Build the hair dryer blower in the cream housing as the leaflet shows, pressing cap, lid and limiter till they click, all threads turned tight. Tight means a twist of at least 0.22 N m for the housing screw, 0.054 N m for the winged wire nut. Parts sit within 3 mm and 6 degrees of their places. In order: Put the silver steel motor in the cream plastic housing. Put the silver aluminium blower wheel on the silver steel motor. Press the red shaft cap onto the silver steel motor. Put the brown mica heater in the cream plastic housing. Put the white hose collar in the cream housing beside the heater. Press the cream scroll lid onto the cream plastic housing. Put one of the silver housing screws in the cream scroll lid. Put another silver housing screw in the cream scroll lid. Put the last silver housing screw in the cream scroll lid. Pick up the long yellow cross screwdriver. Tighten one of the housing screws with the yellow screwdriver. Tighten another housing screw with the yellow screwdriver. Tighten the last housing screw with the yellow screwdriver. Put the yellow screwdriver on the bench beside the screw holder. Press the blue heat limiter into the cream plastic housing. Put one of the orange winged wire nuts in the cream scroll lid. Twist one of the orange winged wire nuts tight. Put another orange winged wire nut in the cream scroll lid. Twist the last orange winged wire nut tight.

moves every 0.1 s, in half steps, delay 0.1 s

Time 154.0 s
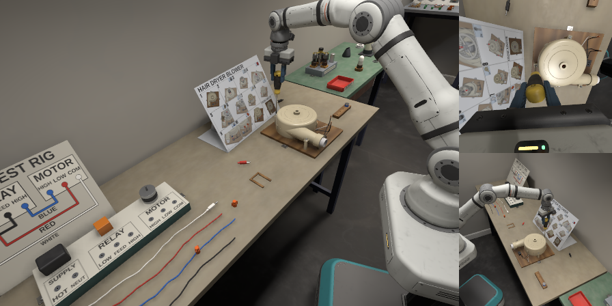C540 R542618505499600500582501442033e589546425

R502506501
R503512499500504500500
R503512499500526500500
R500504500500554500500
R500504500500586500500
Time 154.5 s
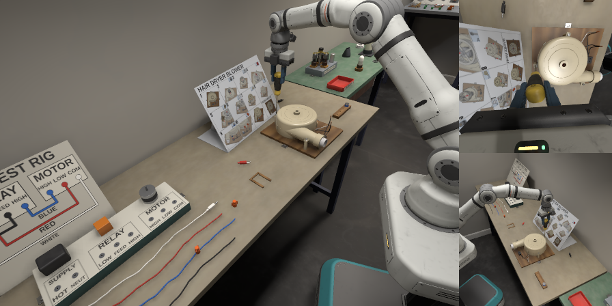C540 R542619505499600501574501433033e589546425

R500504500498610499500
R501504498500622500500
R501506498500626500500
R500506500498626499500
R498506499498626499500
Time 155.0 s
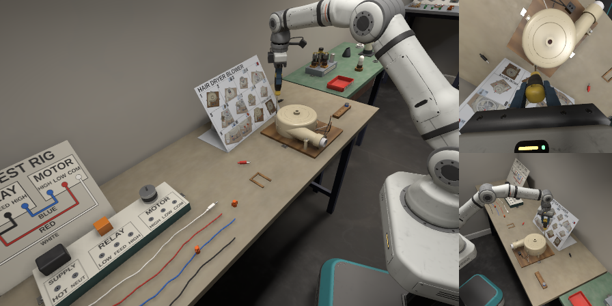C540 R542619505499600501483501401033e589546425

R498506499498626499500
R499506497499626502500
R500506500499626502500
R498506499499626502500
R498506499499626502500
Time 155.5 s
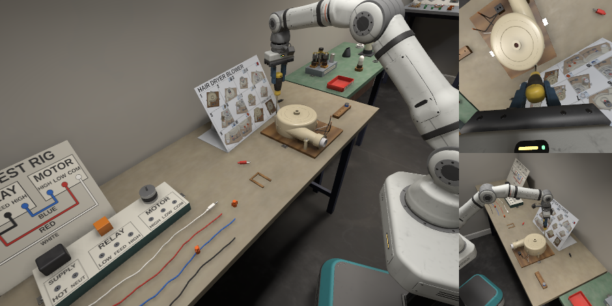C540 R542619505499600501404499472033e589546425

R498504499499626502500
R497506501499626502500
R497506501499626502500
R497504501499624502500
R497504501499624502500
